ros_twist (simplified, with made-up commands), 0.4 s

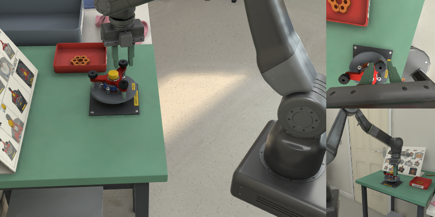R 579 7 937, 0 0 -100, -65 -76 0, 31. Base. Camera -81 912 1705, 38 -66 -64, -85 -52 3

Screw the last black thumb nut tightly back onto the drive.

twist: {linear: {x: -0.001, y: 0.001, z: 0.000}, angular: {x: 0.00, y: 0.00, z: 2.22}}
gripper: {position: 0.031}
cmd_vel: {linear: {x: 0.000, y: 0.000}, angular: {z: 0.000}}
